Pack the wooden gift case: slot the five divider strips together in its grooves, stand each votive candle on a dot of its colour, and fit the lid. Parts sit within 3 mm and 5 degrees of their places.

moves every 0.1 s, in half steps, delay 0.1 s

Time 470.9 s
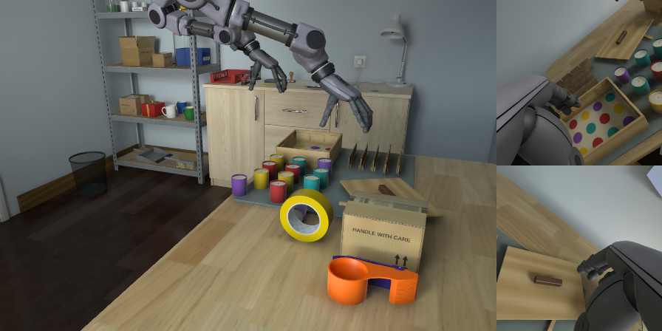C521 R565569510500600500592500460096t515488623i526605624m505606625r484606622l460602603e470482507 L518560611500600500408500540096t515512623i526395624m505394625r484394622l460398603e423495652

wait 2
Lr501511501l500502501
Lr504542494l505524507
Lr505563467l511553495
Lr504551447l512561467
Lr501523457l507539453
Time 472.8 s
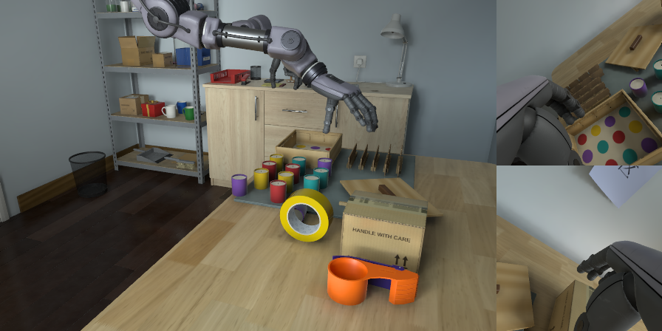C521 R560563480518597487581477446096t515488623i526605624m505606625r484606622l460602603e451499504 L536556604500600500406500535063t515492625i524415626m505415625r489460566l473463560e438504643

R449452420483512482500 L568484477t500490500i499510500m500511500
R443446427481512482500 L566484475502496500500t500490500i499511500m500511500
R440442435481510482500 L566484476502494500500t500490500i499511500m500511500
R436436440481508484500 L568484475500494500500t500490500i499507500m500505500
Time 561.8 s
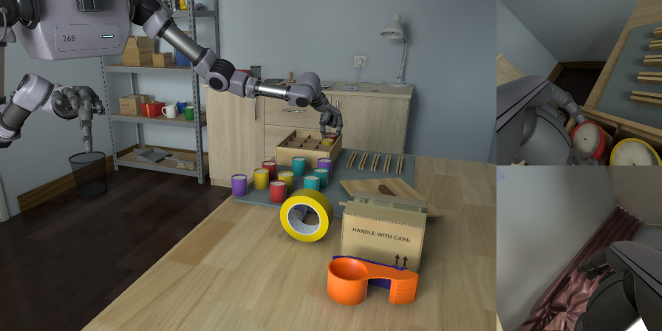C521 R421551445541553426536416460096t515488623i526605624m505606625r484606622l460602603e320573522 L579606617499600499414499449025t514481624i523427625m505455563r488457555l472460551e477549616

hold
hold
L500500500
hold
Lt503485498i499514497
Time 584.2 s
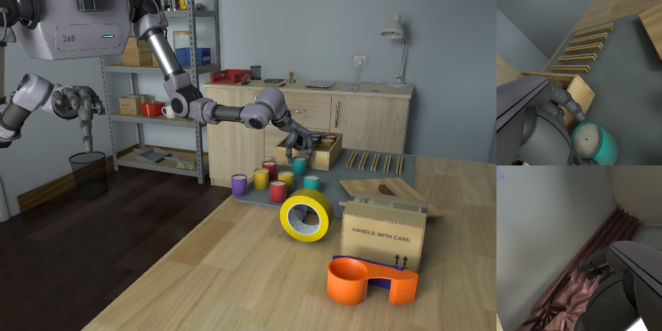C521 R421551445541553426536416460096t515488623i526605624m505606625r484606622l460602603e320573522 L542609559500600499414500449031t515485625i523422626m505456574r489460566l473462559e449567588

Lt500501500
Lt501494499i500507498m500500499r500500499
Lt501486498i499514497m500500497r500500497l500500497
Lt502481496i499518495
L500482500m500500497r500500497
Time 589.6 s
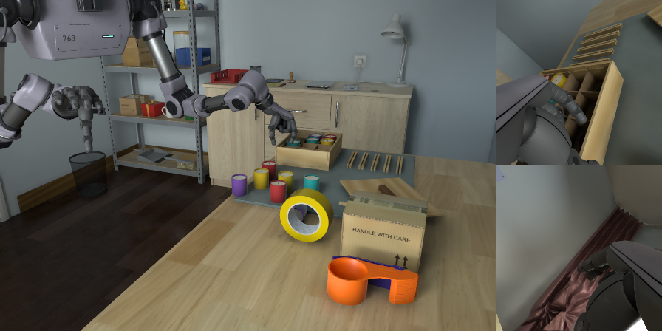C521 R421551445541553426535416460096t515488623i526605624m505606625r484606622l460602603e320573522 L528599574500600499407500463030t515485625i523423626m505456573r489460565l473462559e440572611

L451510398500516502500
L456512408500512500500
L464518425500508500500
L477518450500506500500
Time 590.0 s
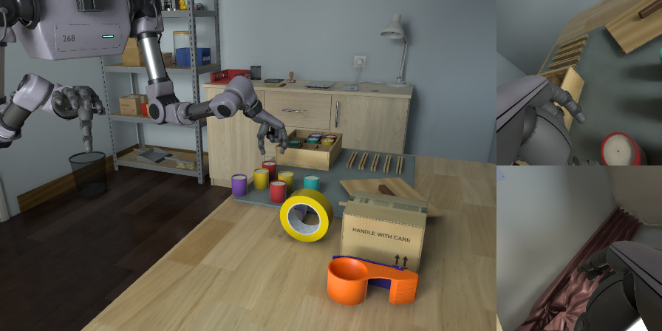C521 R421551445541553426535416460096t515488623i526605624m505606625r484606622l460602603e320573522 L519602554500600500404500472030t515485625i523423626m505456574r489460566l473462559e429574591

L490512477
hold
hold
hold
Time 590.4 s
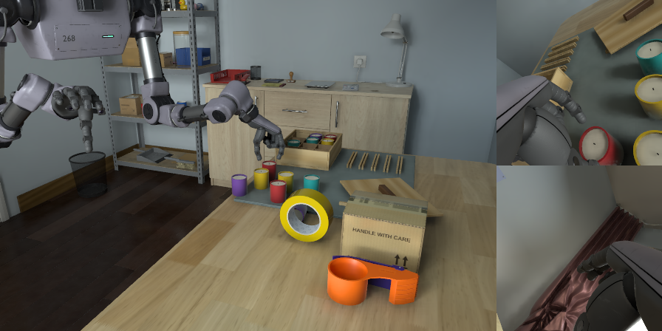C521 R421551445541553426536416460096t515488623i526605624m505606625r484606622l460602603e320573522 L517604550500600500403500474030t515485625i523423626m505456574r489460566l473462559e425573585

hold
L500510500t500503500i500496500
L500520500t500504500
L500526500
L500524500
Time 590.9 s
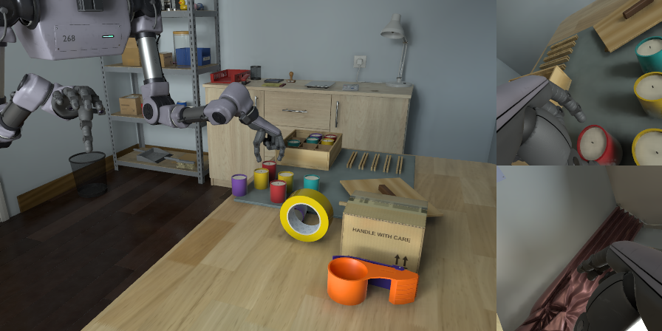C521 R421551445541553426536416460096t515488623i526605624m505606625r484606622l460602603e320573522 L517606550500600500403500474033t515487625i523421626m505456574r489460566l473462559e425573586

L500516500
hold
hold
hold
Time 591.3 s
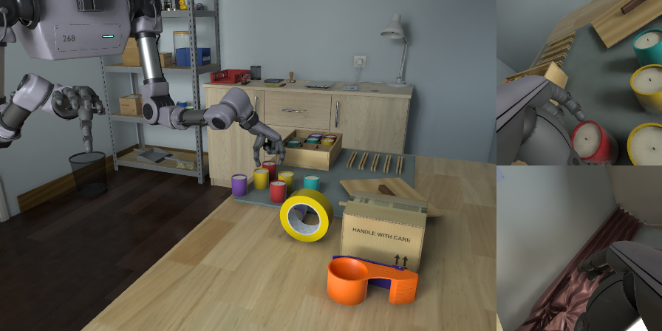C521 R421551445541553426536416460096t515488623i526605624m505606625r484606622l460602603e320573522 L517609550500600500403500474035t515488625i524420626m505456574r489460566l473462559e424574587

Lt500496500i500503500
Lt500494500i499505500
hold
Lt500496500i499505500
Lt500496500i499505500
Lt500501500i500502500
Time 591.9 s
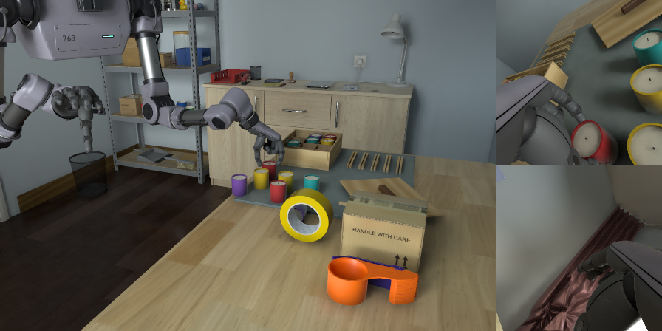C521 R421551445541553426536416460096t515488623i526605624m505606625r484606622l460602603e320573522 L517609550500600500403500474027t515483625i523425626m505456574r489460566l473462559e424574587

Lt501494499i500507499m500500499
Lt501486497i499513497m500500497r500500497l500500497
Lt502480496i499518495
Lm500500497r500500497
L500484500t502481496i498519495m500500497r500500497l500500498
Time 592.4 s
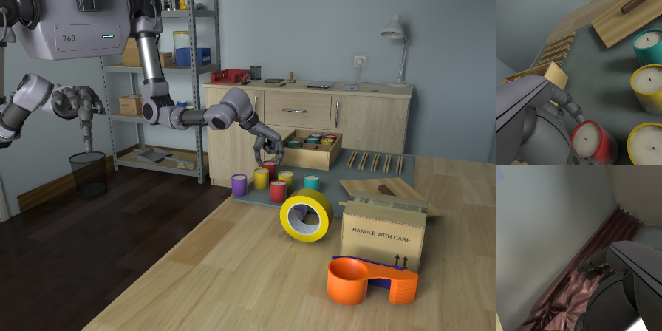C521 R421551445541553426536416460096t515488623i526605624m505606625r484606622l460602603e320573522 L517609550500600500403500474025t514481624i523427625m505456572r489460563l473462557e424574587

L500456500m500500497l500500498
L502424502t503480496m500500497r500500497l500500498
L504404504m500500497r500499497l500499498
L512412523500496500500
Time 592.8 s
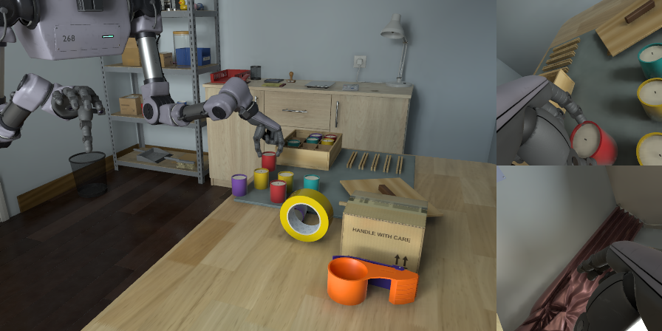C521 R420551445541553426536416460096t515488623i526605624m505606625r484606622l460602603e320573522 L517601550500600500403500474024t513481624i523427625m505456568r489460560l473462555e425573585

L526444556500492500500t504481496m500500497r500499498l500499498
L539474584500490500500
L544492598502488502500m500500497r500499498l500499498
L544500596502488502500
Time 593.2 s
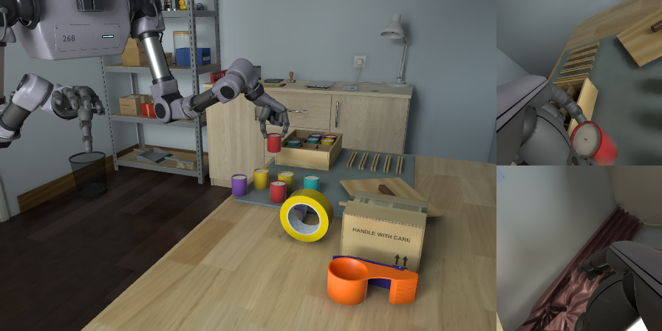C521 R421551445542553426536416459096t515488623i526605624m505606625r484606622l460602603e319573522 L522589562500600500405500469025t514481624i523427625m505456565r488459557l473461552e434573592

L544500596500488500500
L544500596500488500500
L544500598500488500500
L544500594500490500500
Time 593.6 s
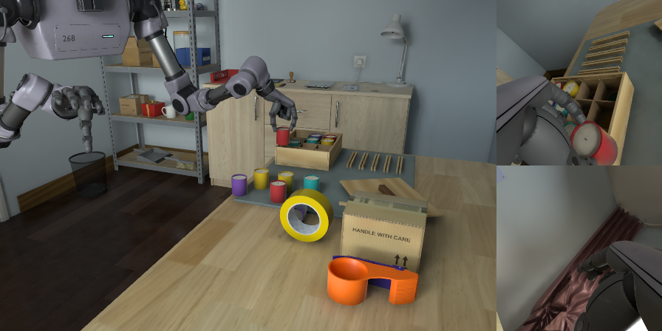C521 R421551445542553426536416459096t515488623i526605624m505606625r484606622l460602603e319573521 L531589582499600500408499461025t514481624i523427625m505456563r488458556l472460551e445570614

L544502596500488500500
L544500596502488500500
L546500596502488498500
L541504588500490498500
